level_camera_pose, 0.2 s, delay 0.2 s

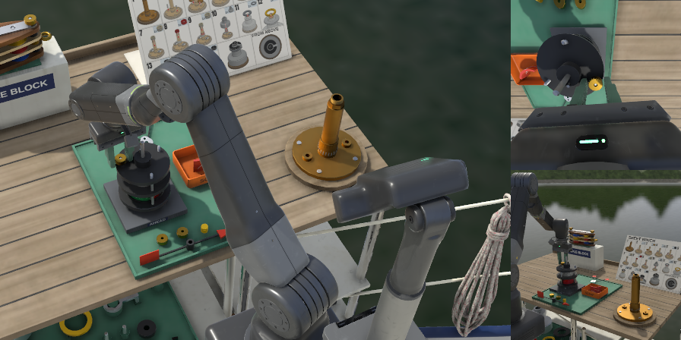R -206 1419 1239, 0 100 1, -85 0 -53, 31. Base. Camera 1580, 5 76 65, 100 -6 0
R448855560500600501415500447031 B500500500

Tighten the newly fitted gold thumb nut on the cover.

R449855560500600500418500443000
